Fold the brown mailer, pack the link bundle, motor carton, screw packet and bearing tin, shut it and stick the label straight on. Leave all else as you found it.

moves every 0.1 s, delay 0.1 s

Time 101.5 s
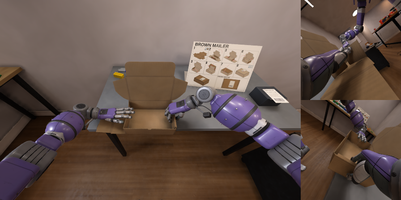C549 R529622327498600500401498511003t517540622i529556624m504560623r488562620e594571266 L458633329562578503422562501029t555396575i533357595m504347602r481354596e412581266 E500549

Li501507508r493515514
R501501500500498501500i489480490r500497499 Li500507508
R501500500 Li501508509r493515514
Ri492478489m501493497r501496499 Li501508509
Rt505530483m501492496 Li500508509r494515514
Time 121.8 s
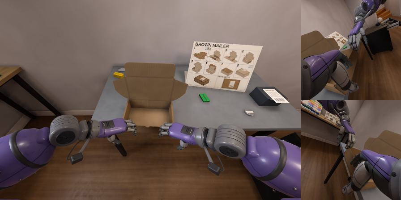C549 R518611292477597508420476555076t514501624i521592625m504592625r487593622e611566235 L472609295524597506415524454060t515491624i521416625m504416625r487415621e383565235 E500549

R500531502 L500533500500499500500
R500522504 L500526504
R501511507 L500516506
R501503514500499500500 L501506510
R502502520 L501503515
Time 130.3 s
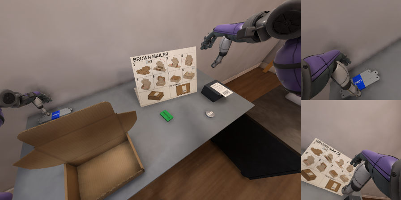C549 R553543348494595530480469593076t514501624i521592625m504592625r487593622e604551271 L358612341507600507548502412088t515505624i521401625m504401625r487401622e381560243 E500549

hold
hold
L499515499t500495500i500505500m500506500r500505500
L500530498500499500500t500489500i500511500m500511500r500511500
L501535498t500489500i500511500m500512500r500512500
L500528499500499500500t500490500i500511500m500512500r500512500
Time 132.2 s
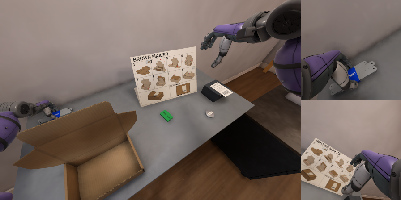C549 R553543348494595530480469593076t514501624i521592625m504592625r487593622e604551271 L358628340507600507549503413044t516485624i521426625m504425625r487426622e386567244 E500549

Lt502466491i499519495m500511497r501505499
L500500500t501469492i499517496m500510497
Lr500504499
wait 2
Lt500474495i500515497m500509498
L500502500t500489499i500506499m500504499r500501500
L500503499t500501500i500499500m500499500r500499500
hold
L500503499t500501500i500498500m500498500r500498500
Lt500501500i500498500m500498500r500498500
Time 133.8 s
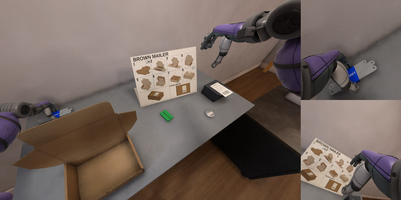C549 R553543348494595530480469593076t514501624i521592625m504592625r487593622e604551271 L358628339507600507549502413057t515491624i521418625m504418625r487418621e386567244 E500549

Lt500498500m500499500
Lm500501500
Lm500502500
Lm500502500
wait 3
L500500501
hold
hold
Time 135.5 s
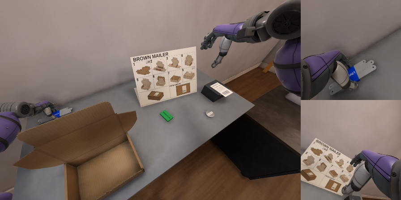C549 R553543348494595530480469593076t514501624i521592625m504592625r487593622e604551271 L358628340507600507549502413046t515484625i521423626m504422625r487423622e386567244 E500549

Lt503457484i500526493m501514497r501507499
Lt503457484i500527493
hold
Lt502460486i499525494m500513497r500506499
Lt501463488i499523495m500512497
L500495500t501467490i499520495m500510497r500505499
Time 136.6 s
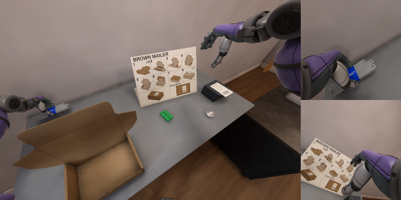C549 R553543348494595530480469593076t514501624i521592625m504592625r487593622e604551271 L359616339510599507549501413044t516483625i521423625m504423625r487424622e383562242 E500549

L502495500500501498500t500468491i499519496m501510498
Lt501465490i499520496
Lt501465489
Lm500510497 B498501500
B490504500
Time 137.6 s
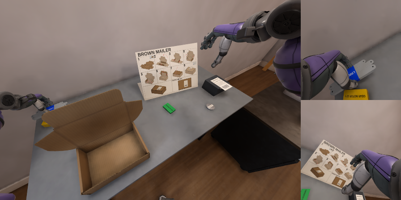C549 R553543348494595530480470593076t514501624i521592625m504592625r487593622e604551270 L360614338513599506548499412044t515483624i521423626m504423625r487424622e381560241 E500549

B443522501
B447520501
B453518501
B462514501
B475510501
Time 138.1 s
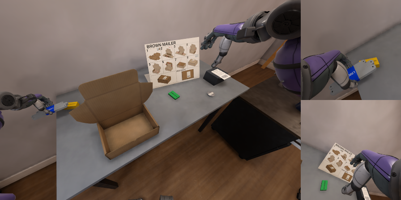C549 R553543348494595530480469593076t514501624i521592625m504592625r487593622e605551271 L360614339513599506548499412044t515483624i521423626m504423625r487424622e382560242 E500549

B488505500
hold
hold
hold
hold
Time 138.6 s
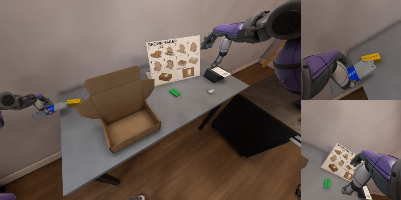C549 R553543348494595530480469593076t514501624i521592625m504592625r487593622e604551270 L360614338513599506548499412044t515483624i521423626m504423625r487424622e381560241 E500549

hold
hold
hold
hold
hold
L512485496501500493500
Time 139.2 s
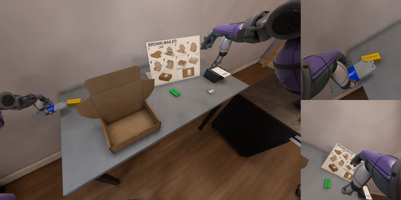C549 R553543348494595530480469593076t514501624i521592625m504592625r487593622e604551271 L360614339513599506548499412044t515483624i521423626m504423625r487424622e381560241 E500549

L524469493501501486500
L532457491500501482500
L536454490499502481500
L539452490499502482500
L540452490498502483500
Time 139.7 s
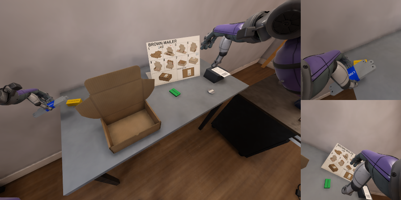C549 R553543348494595530480469593076t514501624i521592625m504592625r487593622e604551271 L373598335535593506546489412044t515483624i521423626m504423625r487424622e378555236 E500549

L541452490498503484500
L541453491498503485500
L541455491497503487500t500467491m501510498
L542454491497504488500
L543456491497504489500
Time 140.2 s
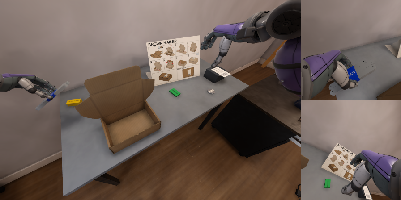C549 R553543348494595530480469593076t514501624i521592625m504592625r487593622e604551271 L395573330559581501537475411044t515483624i521423626m504423625r487424622e375548235 E500549

L544458491496503491500
L547458492496503492500
L548460492496504493500i500518496m500509498
L550463492497504495500
L553466491497503497500
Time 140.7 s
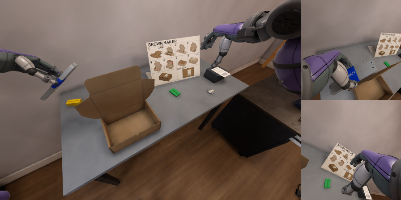C549 R553543348494595530480469593076t514501624i521592625m504592625r487593622e604551271 L419551325570571492527464411044t514483624i521424626m504423625r487423622e374539240 E500549

L556472491497503501500t502468491
L555480493497503504500
L554490494499503507500
L549501494500502509500
L543512494501500511500t503467491
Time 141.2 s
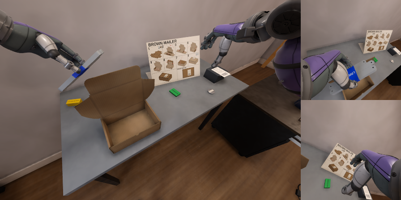C549 R553543348494595530480469593076t514501624i521592625m504592625r487593622e604551271 L448539320566573485524461411044t514483624i521424626m504423625r487423622e381541262 E500549

L539522495501499513500e520497530
L535534496503499516500e518495525
L532544497504498518500e518495524
L528552497505497518500e519498522
L523557497506497518500e521499521
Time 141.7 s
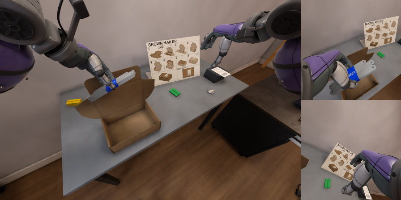C549 R553543348494595530480469593076t514501624i521592625m504592625r487593622e604551271 L467554318545589489535472411044t515483624i521424626m504423625r487424622e392540278 E500549

L517559497506497516500e523509518
L513562497506496515500e526522515
L510563497505496513500e526529510
L508562497505497512500e524531505
L506564496504497509500e520532500
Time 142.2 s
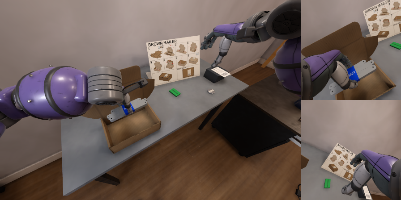C549 R553543348494595530480469593076t514501624i521592625m504592625r487593622e604551271 L475586317517598501546493411044t515483625i521424626m504423625r487424622e404547286 E500549

L504563495503498506500e515531495
L503556495502499503500e509526492
L503549494e507522491
L502539495e505516492
L501530496
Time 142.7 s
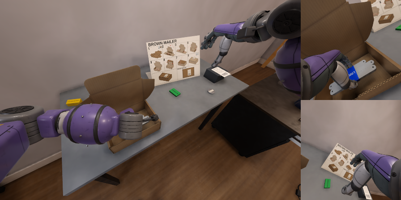C549 R553542348494595530480469593076t514501624i521592625m504592625r487593622e604551271 L478616315507600507549502413044t515483625i521424626m504423625r487424622e412562284 E500549

L500520498
L500514498
L500507499
hold
L500500500
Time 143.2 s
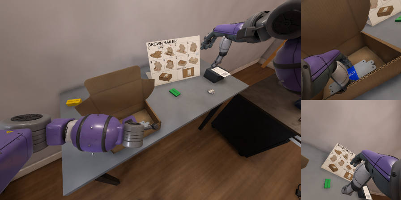C549 R553543348494595530480469593076t514501624i521592625m504592625r487593622e604551271 L478627314507600507549502413044t515483625i521424626m504423625r487424622e413566282 E500549

hold
Lt502474494i499514497m500507498r500504499
Lt500491499i500505500m500502500r500501500
L500499500t500501500i500499500m500499500r500499500
Lr500498500
L500498500t500501500i500498500m500498500r500498500
L500498500t500502500i500498500m500498500r500497500
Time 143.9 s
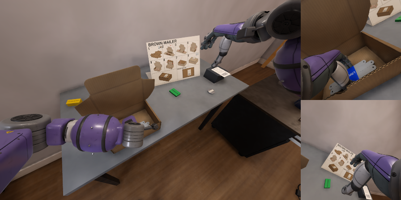C549 R553543348494595530480469593076t514501624i521592625m504592625r487593622e604551271 L478627314507600506549502413048t515486625i521422626m504422626r487422622e413566282 E500549

L500495501t500506500i500495500m500495500r500495500
L499483502t500510500i500490500m500490500r500490500
L498469504t500509500i500490500m500490500r500490500e496486507
L497453505i500495500m500494500e495478511
L497442506e494474512
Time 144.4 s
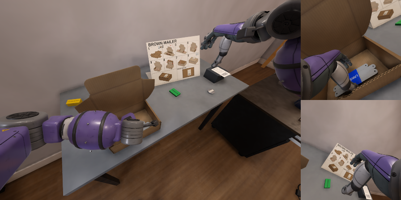C549 R553543348494595530480469593076t514501624i521592625m504592625r487593622e604551271 L478620315507600507549502413067t515495625i521412626m504412626r487412622e412563283 E500549

L496437505498502498500e490471509
L495436503496505495500t500499500e485468505
L493438501494507494500e480462502
L492436501494508493500e476454499
L490437501493509492500e475456493
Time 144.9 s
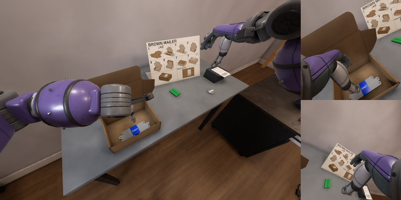C549 R553543348494595530480469593076t514501624i521592625m504592625r487593622e604551271 L475587316513599501543495410070t515496625i521411626m504410626r487409622e405547287 E500549

L487437501492509491500e475463487
L482439503492510492500
L477441505492510492500
L473450507492510493500
L469459508493510495500
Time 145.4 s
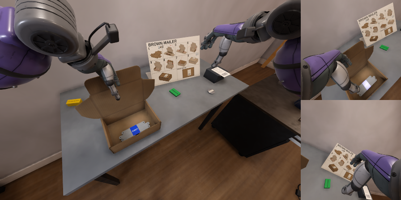C549 R553543348494595530480469593076t514501624i521592625m504592625r487593622e604551271 L468555317526595485525478406070t515496625i521411626m504410626r487409622e392528280 E500549

L466472510495508498500
L464484513497507500500
L459496516498506502500
L454507518499505503500
L451517520501504504500
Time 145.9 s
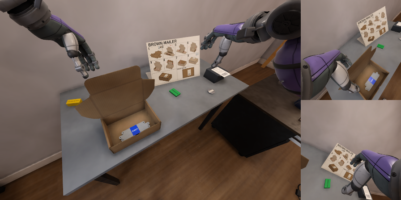C549 R553543348494595530480469593076t514501624i521592625m504592625r487593622e604551271 L449541323527593473510469405070t515496625i521411626m504410626r487409622e385524272 E500549

L451526521502503506500
L450533523503502507500
L452536523505501506500
L454539523506500506500
L456541522506499506500
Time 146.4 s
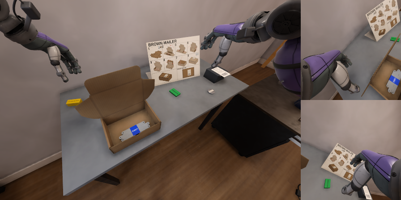C549 R553543348494595530480469593076t514501624i521592625m504592625r487593622e604551271 L423555334517595475508474404070t515496625i521411626m504410626r487409622e380529262 E500549

L458542523506499506500
L459542523506499505500
L459544523506498505500
L461544522507498505500
L461546523507498504500
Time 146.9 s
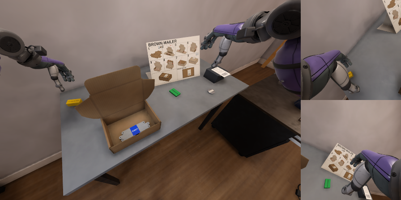C549 R553543348494595530480469593076t514501624i521592625m504592625r487593622e604551271 L400577347508598485511484402070t515496625i521411626m504410626r487409622e378535258 E500549

L462546524507498504500e506513507
L464546524507498503500e508514511
L468544522507498502500
L476539517506499502500
L485530512
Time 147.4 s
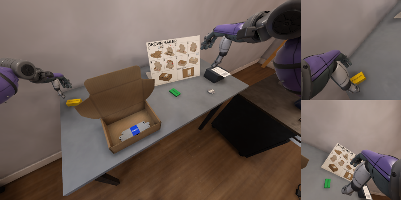C549 R553543348494595530480469593076t514501624i521592625m504592625r487593622e604551271 L380600359503600496515495401070t515496625i521411626m504410626r487409622e382542262 E500549

L493518506
L499506503501500500500
L501500501501500500500
hold
L501503500t500499500i500501500m500503500r501503500
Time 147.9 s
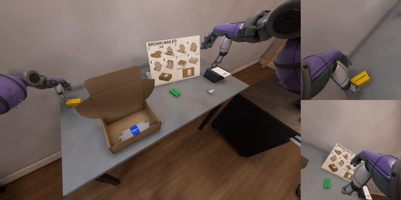C549 R553542348494595530480469593076t514501624i521592625m504592625r487593622e604551271 L375609362502600499515499401070t515496625i521411626m504410626r487409622e385546266 E500549

L501516501t500493500i500506500m500508500r501508500
L501529501t500490500i500510500m500512500r500512500
L501532501t500490500i500510500m500512500r500512500
L500527501t500490500i500511500m500513500r500512500
L500521500t500491500i500513500m500513500r500512500
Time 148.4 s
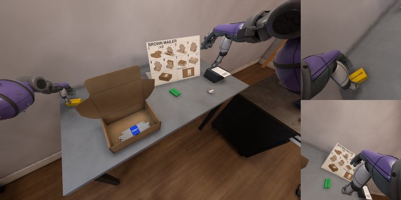C549 R553543348494595530480469593076t514501624i521592625m504592625r487593622e604551271 L376618362502600499515499401050t515487625i521420626m504422626r487421622e388550267 E500549

L500516500t500490500i500514500m500512500r500512500
L500508500t500489499i500507499m500506499r500505500
Lt500493499i500505499r500506500
L500503499t502476493i499512496m501506497r500503499
Lt504462485i499521492m501512495r500506498
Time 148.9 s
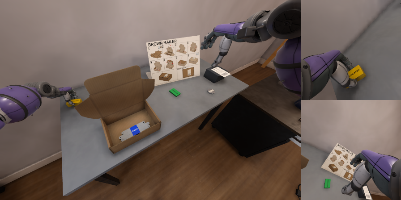C549 R553543348494595530480469593076t514501624i521592625m504592625r487593622e604551271 L376625363502600500515500401030t515479625i521434626m504434626r487435622e391554269 E500549

Lt505458482i499523491m501513495r501507498
Lt505457481i499525490m500515494
hold
Lt504459482i499524491m500514495
Lt503462485i499522492m501513496r500506498
L500502500500499500500t503465487i498520493m501512496
Lt502468489i497518494m501511496r500505498
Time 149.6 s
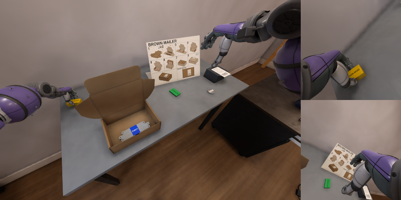C549 R553543348494595530480469593076t514501624i521592625m504592625r487593622e604551271 L376625363502600500515500401027t516477624i523435625m504435626r488435622e391554269 E500549

Lt502471491i498516495m500510497
L500500499t501474492i499515496m500509497r501504499
L500488499t501475493i500514496r501503499
L500475500m501508497
L503470501t500474492i500516495m501509497r500503499
